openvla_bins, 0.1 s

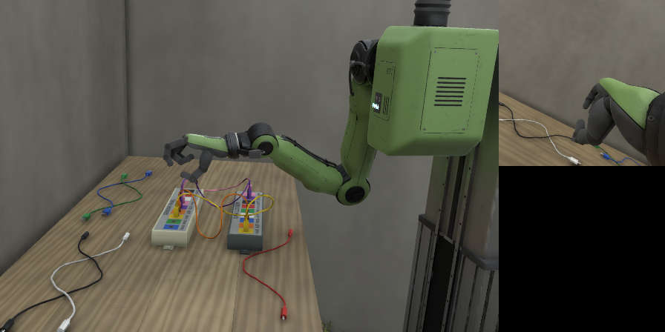R -175 15 1163, -68 74 2, -73 -66 -17, 14, tips 17 27 107, 17 67 108, 6 44 75, -10 40 66. Base. Camera 543, 4 -96 -27

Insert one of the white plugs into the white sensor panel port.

128 128 128 128 128 128 37 128 128 128 128 128 128 128 128 128 128 128 128 138 128 131
